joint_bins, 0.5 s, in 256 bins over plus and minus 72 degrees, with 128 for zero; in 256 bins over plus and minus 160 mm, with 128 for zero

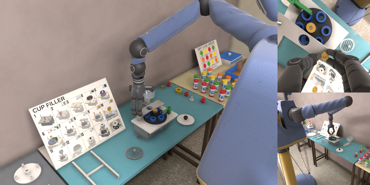R joints 103 26 -116 111 -68 4 50, 685 -71 170, 0 0 -100, -55 84 0, 12, tips 0 -18 175, 15 16 177, -15 18 177. Torso joints 787. Base. Camera -128 696 961, 62 -59 -52, -69 -72 -1

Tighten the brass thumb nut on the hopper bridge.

122 130 136 128 121 125 219 0 128 128 128 128 128 128 128 128 128 128 128 128 128
